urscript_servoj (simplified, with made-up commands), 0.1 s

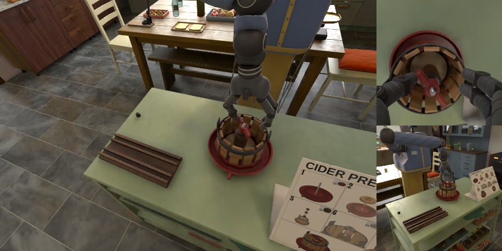R joints 107 24 -103 110 -70 12 87, 698 35 172, 1 16 -99, 1 99 16, 76, tips 0 -50 177, 15 49 178, -15 48 178. Torso joints 669. Camera 1145 64 652, -55 -34 -77, -43 90 -9
servoj([1.8616, 0.4197, -1.8008, 1.9132, -1.2133, 0.2084, 1.5257])
rq_move(128)
set_thumb([0.000, -0.050, 0.177])
set_index([0.015, 0.049, 0.178])
set_middle([-0.015, 0.048, 0.178])
set_torso([0.669])

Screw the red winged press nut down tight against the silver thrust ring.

servoj([1.8298, 0.4490, -1.7612, 1.9507, -1.1451, 0.2087, 1.4681])
rq_move(127)
set_thumb([0.000, -0.049, 0.177])
set_index([0.015, 0.048, 0.178])
